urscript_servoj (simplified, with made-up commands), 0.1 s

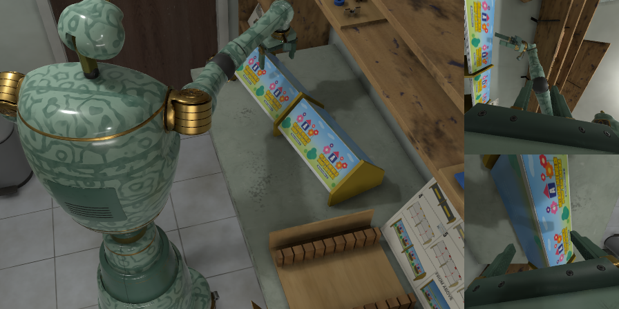R joints 72 -1 49 54 90 130 59, 591 -414 182, 8 4 -100, -59 81 -2, 110. L joints 28 18 -73 75 -136 -73 -60, 381 -49 152, 29 -71 64, -23 60 77, 36. Torso joints 424. Base. Camera -908 -519 1357, 66 12 -74, 16 -99 -2
right: servoj([1.2618, -0.0107, 0.8562, 0.9406, 1.5747, 2.2750, 1.0246])
right: rq_move(1)
left: servoj([0.4832, 0.3185, -1.2744, 1.3121, -2.3784, -1.2767, -1.0484])
left: rq_move(172)
set_torso([0.424])
set_base([0.000, 0.000, 0.0000])

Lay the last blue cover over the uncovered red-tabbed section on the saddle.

right: servoj([1.2842, -0.0190, 0.8632, 1.0574, 1.3623, 2.4640, 0.7953])
right: rq_move(0)
left: servoj([0.4830, 0.3178, -1.2746, 1.3111, -2.3785, -1.2767, -1.0486])
set_base([0.000, 0.000, 0.0002])
